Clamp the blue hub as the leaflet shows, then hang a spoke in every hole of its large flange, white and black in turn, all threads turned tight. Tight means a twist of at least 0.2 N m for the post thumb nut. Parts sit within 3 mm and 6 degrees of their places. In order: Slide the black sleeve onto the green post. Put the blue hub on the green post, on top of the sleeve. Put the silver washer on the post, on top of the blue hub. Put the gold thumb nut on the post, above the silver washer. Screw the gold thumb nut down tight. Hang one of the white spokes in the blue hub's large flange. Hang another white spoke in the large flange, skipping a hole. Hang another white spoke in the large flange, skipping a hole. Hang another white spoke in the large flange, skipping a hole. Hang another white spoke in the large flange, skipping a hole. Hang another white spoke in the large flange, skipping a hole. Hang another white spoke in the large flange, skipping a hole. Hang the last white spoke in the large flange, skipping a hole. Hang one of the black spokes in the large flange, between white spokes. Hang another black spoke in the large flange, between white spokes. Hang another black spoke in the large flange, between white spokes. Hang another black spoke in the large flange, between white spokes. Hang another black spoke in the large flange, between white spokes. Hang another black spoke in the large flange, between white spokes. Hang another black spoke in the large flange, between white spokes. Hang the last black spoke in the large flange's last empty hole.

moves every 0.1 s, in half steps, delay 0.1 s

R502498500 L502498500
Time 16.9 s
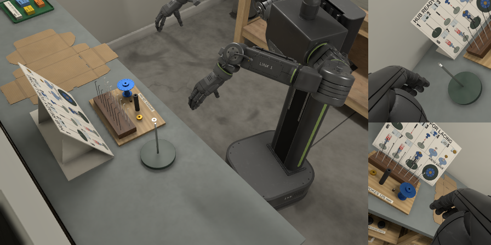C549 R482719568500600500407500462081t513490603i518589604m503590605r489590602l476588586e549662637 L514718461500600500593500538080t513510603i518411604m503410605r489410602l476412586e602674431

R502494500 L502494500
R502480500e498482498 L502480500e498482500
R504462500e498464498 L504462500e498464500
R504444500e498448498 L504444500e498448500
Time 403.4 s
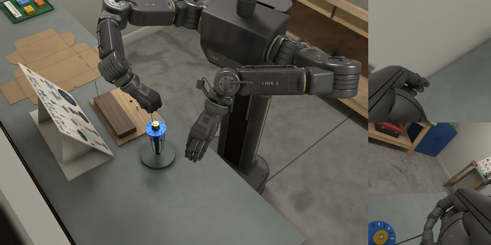C549 R470716445500600500597500476000t515532590i517542591m505538553r492536547l482535543e437673522 L507703402500600500560500580080t513510603i518411604m503410605r489410602l476412586e598657422

R502512502t503508495i500495497
Rt502505497i500497498
Rt502504498r500500501
Rm500500501
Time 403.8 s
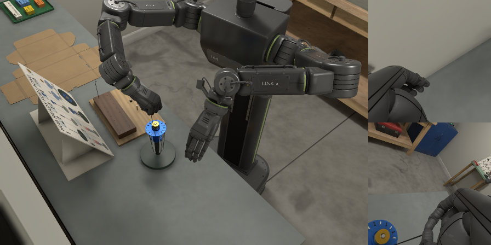C549 R470718445500600500597500476000t515532590i516542592m505538553r492536547l482535543e437674522 L507703401500600500560500580080t513510603i518411604m503410605r489410602l476412586e598657422

Rr500499501l501500501
hold
hold
R504522500502496504500t502507496i501494497m500499501r500500501
R508548498502492508500t502511493i501491494e507510480
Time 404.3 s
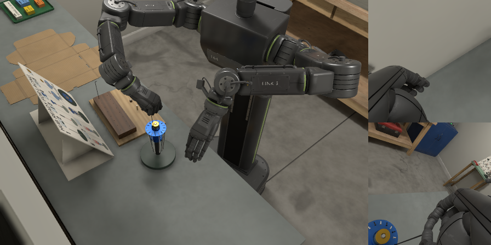C549 R470718445500600500597500477000t516532590i518542592m505538554r492535548l482535544e437674521 L507703402500600500560500580080t513510603i518411604m503410605r489410602l476412586e598657422

R514580496503484516500i500490493m500500499r499500500e511518468
R516598497503478522500t501513492i499490493r499501499l500500499e515520461
R516608499503478520500t503514491i501489492
R512604500501480516500t503513492i502490493
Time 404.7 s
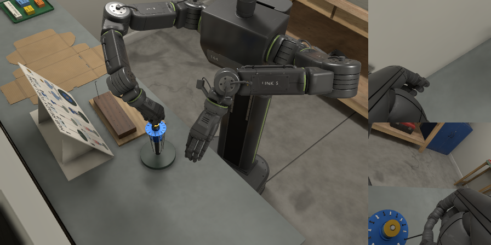C549 R472733444489599502599511487000t514533590i516542591m505538553r491536548l482535543e439678516 L507703401500600500560500580080t513510603i518411604m503410605r489410602l476412586e598657422

R506584502t503511493i502491494m500500501
R502558502t502507496i501494497r500499500l500500501
R502532502t501503499i501498499m500500501r500499500l500500501
R502512502t500499500i500501500m500500499r500501500l501500500
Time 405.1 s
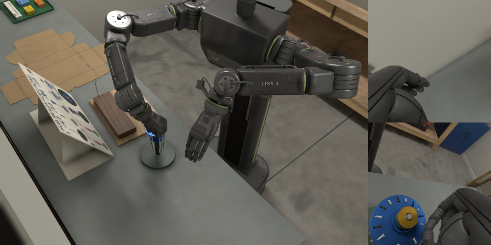C549 R472745444486599501599514492000t514532590i516542591m505537554r491536548l482535544e439683513 L507703401500600500560500580080t513510603i518411604m503410605r489410602l476412586e598657422

R502500502m500500499r500501500l500500499
R500490504t500498500i499502500
R494470510500502500500t500496500i499504500m500500501r500499501l500500501e498484508
R483450521500508500500t500493500i499509500m500500502r500498503e491470526
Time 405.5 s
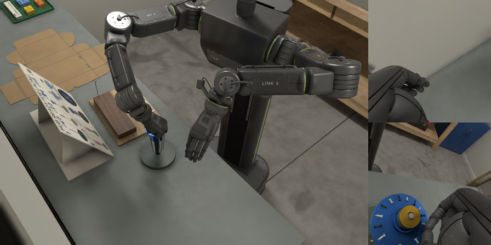C549 R472744444486599501599514492000t514530590i516544592m505537553r491536548l481535543e439683514 L507703401500600500560500580080t513510603i518411604m503410605r489410602l476412586e598657422

R456442553500522498500t500496500m500499506r500500503l501498504e472468567
R427450586498536496500m500500504r500499504l500499503e456476613
R398474609498548494500m500500505r500499504l501498503e451492642
R382498618498552492500m500500504l501499502e457512657
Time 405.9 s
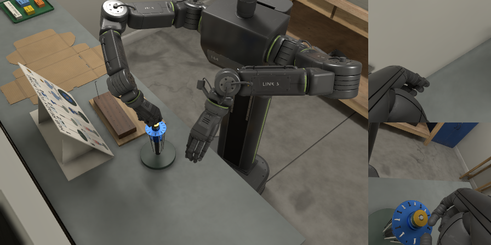C549 R462736456487599502596513475006t514526590i515552592m505537559r491535553l482533547e433678530 L507703401500600500560500580080t513510603i518411604m503410605r489410602l476412586e598657422

R372514616498554492500r500499502l501499502e469526649
R368522610498556492500e483528643
R374524604498554494500m500500501r500500501
R389524598498550494500
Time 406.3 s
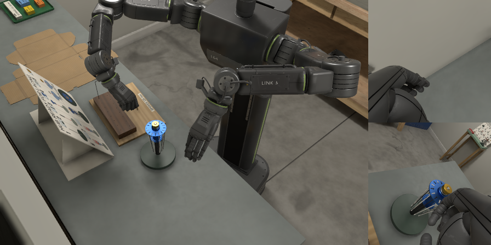C549 R440739474493600503584508446006t514526590i515552592m505537562r491534555l482532549e429682556 L507703402500600500560500580080t513510603i518411604m503410605r489410602l476412586e598657422

R411520591498542496500l500501501
R429518582500534498500
R445516574500530498500
R454514570500528498500
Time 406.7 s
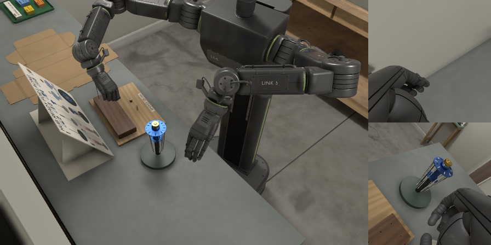C549 R426742488497600504570505429006t514526590i515552592m505537562r491534555l482533550e431687572 L507702402500600500560500580080t513510603i518411604m503410605r489410602l476412586e598657422

R456512569498526498500
R458512569498524498500
R458512569498524500500
R458512567498526500500
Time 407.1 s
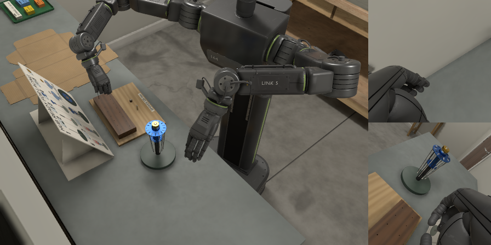C549 R419745498499600503560503420006t514526590i515552592m505537562r491534555l482533550e433690580 L507703402500600500560500580080t513510603i518411604m503410605r489410602l476412586e598657422

R458512567498526500500
R460512567498526498500
R460512567498526498500
R460510567498526498500
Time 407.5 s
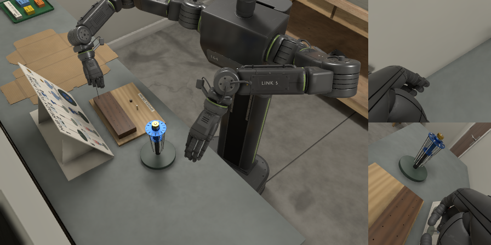C549 R411747511500600501545501411006t514526590i515552592m505537562r491534555l482533550e439694591 L507703402500600500560500580080t513510603i518411604m503410605r489410602l476412586e598657422

R462510563498524500500
R466508555498520500500
R479506537
R491502520500506500500
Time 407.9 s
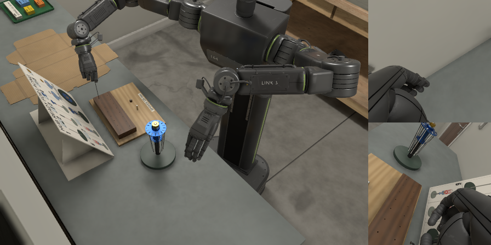C549 R405749520501600500534499406006t514526590i515552592m505537562r491534555l482533550e442696597 L507702402500600500560500580080t513510603i518411604m503410605r489410602l476412586e597657422

hold
hold
hold
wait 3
R504498498
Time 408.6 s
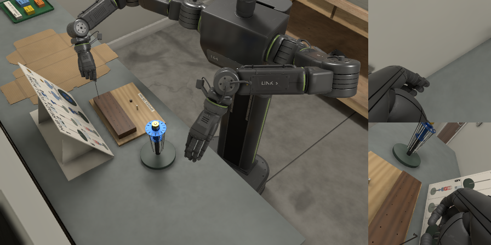C549 R404749521501600500533500406006t514526590i515552592m505537562r491534555l482533550e443696597 L507702402500600500560500580080t513510603i518411604m503410605r489410602l476412586e597657422

hold
R506496498
hold
R504498500
hold
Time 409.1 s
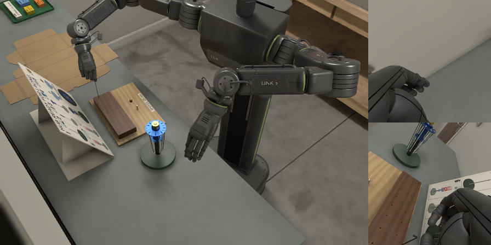C549 R405749521501600500533500406006t514526590i515552592m505537562r491534555l482533550e443696597 L507703402500600500560500580080t513510603i518411604m503410605r489410602l476412586e597657422

hold
R502514500
R502530502
R504536502
R504530502
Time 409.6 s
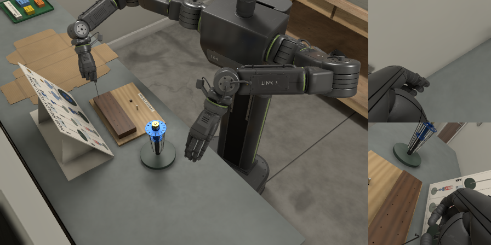C549 R405751521501600500533500406006t514526590i515552592m505537562r491534555l482533550e442696597 L507703402500600500560500580080t513510603i518411604m503410605r489410602l476412586e597657422

R504518500
hold
hold
hold
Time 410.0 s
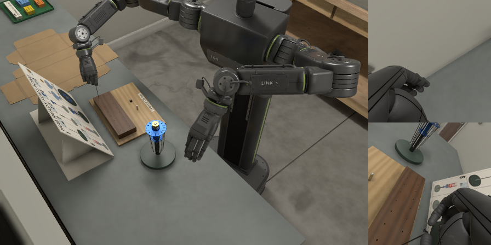C549 R405755521501600500533500406006t514526590i515552592m505537562r491534555l482533550e442696596 L507703402500600500560500580080t513510603i518411604m503410605r489410602l476412586e597657422

Rt500502500i500497500
Rt500505500i500495500
hold
Ri501495500
Rt501503500i501495500
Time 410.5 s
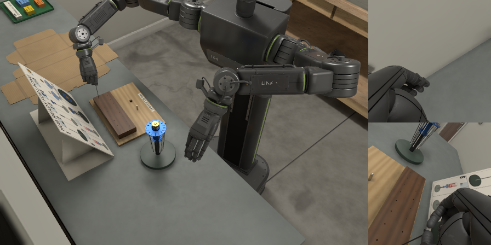C549 R405755521501600500533500406000t514531590i515547592m505537562r491534555l482533550e442696596 L507703402500600500560500580080t513510603i518411604m503410605r489410602l476412586e597657422

Ri501495500
Rt500503500
Rt500504500
R502496502t500501499i500498499
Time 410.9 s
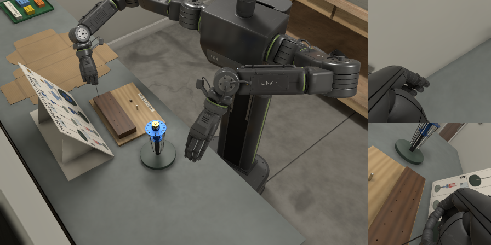C549 R405755521501600500533500406000t515533591i516543592m505537562r491534555l482533550e442696596 L507702402500600500560500580080t513510603i518411604m503410605r489410602l476412586e597657422

R502490500t501503497i501495496m500500499r500500499l500500499
R500482500t501503497i501494496m500500497r500500497l500500498
R500474498t501506497i501494496
R502470500i500493496m500500497l501500498
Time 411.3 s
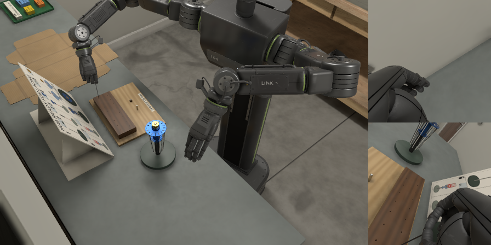C549 R404753521501600500533500406000t515532590i517543592m505537560r491534553l482533548e442696597 L507703402500600500560500580080t513510603i518411604m503410605r489410602l476412586e597657422

R502476500t501507497i501493496m500500497r500500498l501500498
Rt500508496i499492495r500500498
hold
Rt503504498i500496497m500500498r500500498l500500498
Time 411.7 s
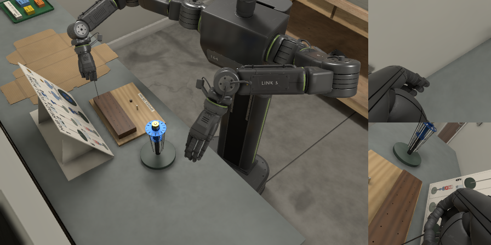C549 R404751521500600500533500406000t513533590i517542592m505537557r492534551l483533546e442696597 L507702402500600500560500580080t513510603i518411604m503410605r489410602l476412586e597657422

hold
hold
R504480500t504505498m500500501r500501500l500501500
R504462500m500500501
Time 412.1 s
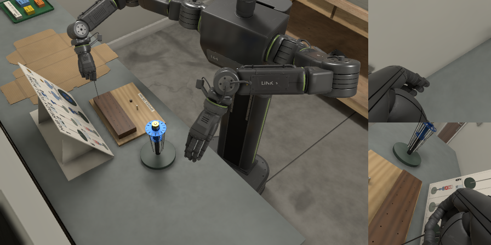C549 R404750521501600500533500406000t512533590i516542592m505537556r492534550l482533545e442696597 L507703402500600500560500580080t513510603i518411604m503410605r489410602l476412586e597657422

R506444496t505504498i501497498m500501500r500501500
R510436488r500501499
R527438461m500500499l500500499
R546444434i500496498m500500499
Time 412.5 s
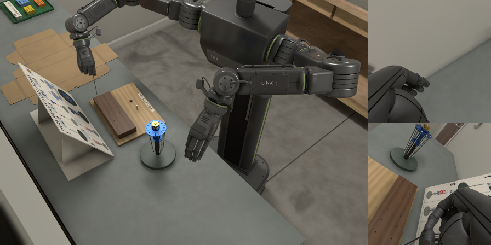C549 R406740519500600500533500406000t513533590i517542592m505537556r492535549l482534545e442695597 L507702402500600500560500580080t513510603i518411604m503410605r489410602l476412586e597657422

R561448410t504505498
R567450402
R572450398
R572450398
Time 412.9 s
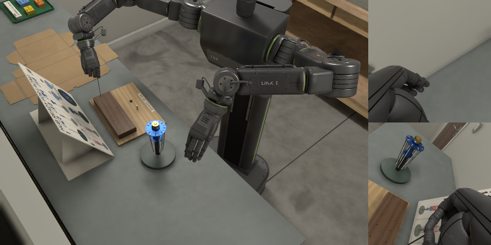C549 R416732503500600500533500406000t512533590i516542592m506537555r492535549l482534544e438692590 L507703402500600500560500580080t513510603i518411604m503410605r489410602l476412586e597657422

R571450400
R573450400m500500501r500500501l500500501e472464431
R579450405e474462429
R583450409m500500502
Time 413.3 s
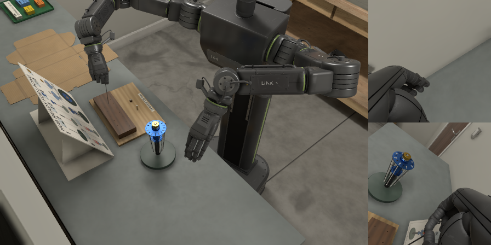C549 R428724486500600500533500406000t512533590i516542592m506537555r492535550l482534545e433687579 L507703402500600500560500580080t513510603i518411604m503410605r489410602l476412586e597657422

R587450415r500500501l501500501
R589450417
R591450417
R593450417e495454412
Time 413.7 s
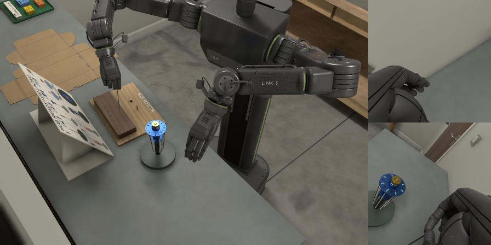C549 R442715471500600500533500406000t512533590i516542592m506537557r492535550l482534546e430681566 L507703402500600500560500580080t513510603i518411604m503410605r489410602l476412586e598656422

R593450417e501450408
R591454419e507448408
R583470427
R572490438
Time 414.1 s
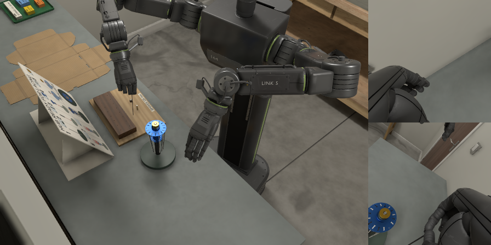C549 R457708457500600501533500406000t512533590i516542592m506537557r492535550l482534546e431672550 L507702402500600500560500580080t513510603i518411604m503410605r489410602l476412586e598656422

R547514460
R525528481
R508526496
hold
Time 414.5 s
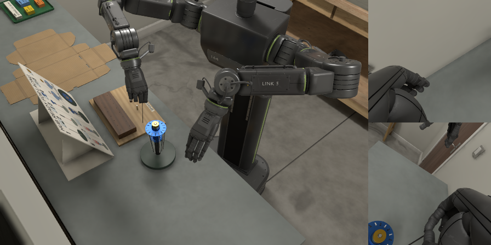C549 R463711451500600500533500406000t512533590i516542592m506537557r492535550l482534546e432672544 L507703401500600500560500580080t513510603i518411604m503410605r489410602l476412586e598656422

hold
hold
R502500502
hold
hold
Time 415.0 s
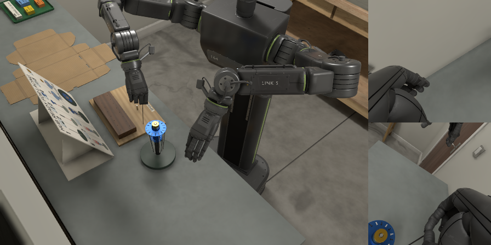C549 R463712452500600500533500406000t512533590i516542592m506537557r492535551l482534546e431672544 L507703402500600500560500580080t513510603i518411604m503410605r489410602l476412586e598656422

hold
hold
hold
R500500504
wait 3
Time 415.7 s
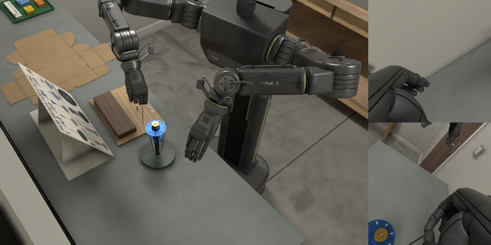C549 R463712452500600500533500406000t512533590i516542592m506537557r492535551l482534546e431673545 L507703402500600500560500580080t513510603i518411604m503410605r489410602l476412586e598656422

hold
R510504498
R516510497
R520516495
R516518497
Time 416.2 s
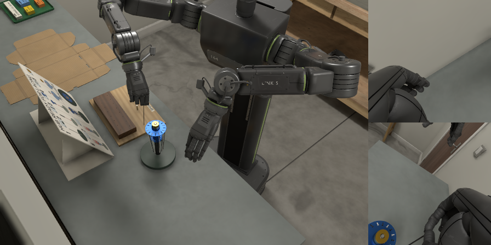C549 R465714451500600500533500406000t512533590i516542592m506537557r492535550l482534546e431673543 L507703402500600500560500580080t513510603i518411604m503410605r489410602l476412586e598656422

R510516498
R506514502
R504512502
R502512502
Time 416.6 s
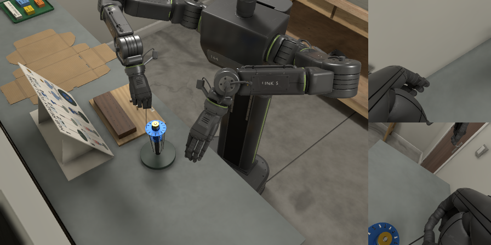C549 R466717451500600500533500406000t512533590i516542592m506537557r492535551l482534546e431674543 L507703402500600500560500580080t513510603i518411604m503410605r489410602l476412586e598656422

hold
hold
hold
hold
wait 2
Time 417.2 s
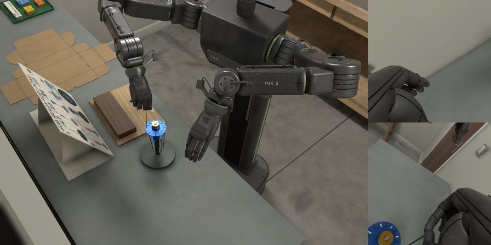C549 R466718451500600500533500406000t512533590i516542592m506537557r492535551l482534546e431674543 L507703402500600500560500580080t513510603i518411604m503410605r489410602l476412586e598656422

hold
hold
hold
hold
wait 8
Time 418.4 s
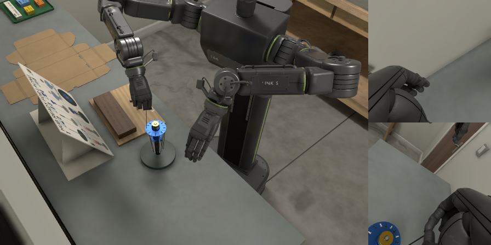C549 R466718451500600500533500406000t512533590i516542592m506537557r492535551l482534546e431674543 L507703402500600500560500580080t513510603i518411604m503410605r489410602l476412586e598656422

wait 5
R498522504504508502500e502496496
R496548504508520502500m500499502r500499501l500500501e502498490
R492580504516538505500r500499502e505498476
R490598504522554505500l500499501
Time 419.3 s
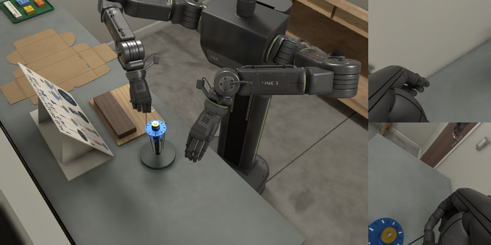C549 R465724451500600504524504403000t512533590i516542592m506536558r492534551l482534546e431674541 L507703402500600500560500580080t513510603i518411604m503410605r489410602l476412586e598657422

R490606504520556503500l500499501
R494604504514548502500
R496584504508532500500
R498560504t504504498i501497498
